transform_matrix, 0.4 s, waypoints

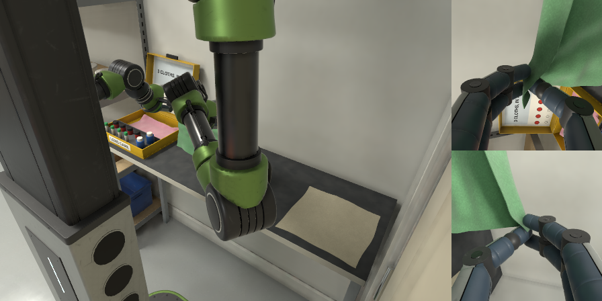R 411 7 300, 96 0 -29, 29 0 96, 0, tips 0 -3 146, 12 4 148, -12 3 146. L 410 219 295, 96 0 -29, -29 0 -96, 0, tips 0 5 146, 12 -4 146, -12 -6 148. Base. Camera -290 -486 718, 68 49 -54, 59 -81 2
right matrix: -0.003 0.288 0.958 0.411 1.000 0.005 0.002 0.007 -0.004 0.958 -0.288 0.300; gripper: 0.000; thumb: 0.000 -0.003 0.146; index: 0.012 0.004 0.148; middle: -0.012 0.003 0.146
left matrix: 0.005 -0.289 0.957 0.410 -1.000 -0.001 0.005 0.219 0.000 -0.957 -0.289 0.295; gripper: 0.000; thumb: 0.000 0.005 0.146; index: 0.012 -0.004 0.146; middle: -0.012 -0.006 0.148
base: 0.000 0.000 0.000

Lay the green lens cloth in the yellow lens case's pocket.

right matrix: -0.003 0.275 0.962 0.417 1.000 0.002 0.003 0.016 -0.001 0.962 -0.275 0.316; thumb: 0.000 0.014 0.136; index: 0.012 -0.012 0.140; middle: -0.012 -0.007 0.141
left matrix: 0.000 -0.276 0.961 0.417 -1.000 0.000 0.000 0.229 0.000 -0.961 -0.276 0.312; thumb: 0.000 -0.013 0.136; index: 0.012 0.008 0.141; middle: -0.012 0.011 0.140
